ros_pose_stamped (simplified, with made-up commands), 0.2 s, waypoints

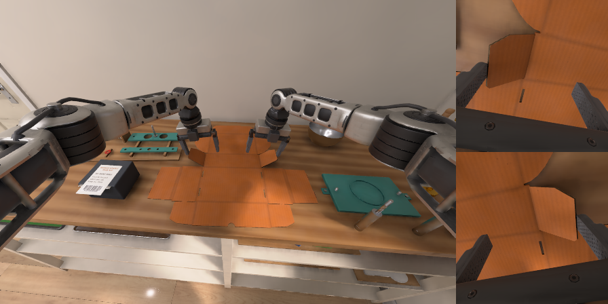R 588 -135 67, 0 15 -99, -3 -99 -15, 110. L 594 101 67, 0 -15 -99, -2 -99 15, 110. Base. Head 0 42. Camera 122 0 481, 74 0 -67, 0 -100 0
right_pose: {position: {x: 0.5882, y: -0.1347, z: 0.0671}, orientation: {x: -0.997, y: 0.013, z: -0.001, w: 0.073}}
right_gripper: {position: 0.1100}
left_pose: {position: {x: 0.5943, y: 0.1011, z: 0.0670}, orientation: {x: 0.997, y: -0.011, z: 0.002, w: 0.073}}
left_gripper: {position: 0.1100}
base: {forward: 0.0000, left: 0.0000, turn_left: 0.000}
head: {pan: 0.001, tilt: 0.734}

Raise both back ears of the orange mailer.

right_pose: {position: {x: 0.5872, y: -0.1533, z: 0.0570}, orientation: {x: -0.995, y: 0.013, z: -0.001, w: 0.095}}
left_pose: {position: {x: 0.5944, y: 0.1196, z: 0.0569}, orientation: {x: 0.995, y: -0.010, z: -0.002, w: 0.095}}
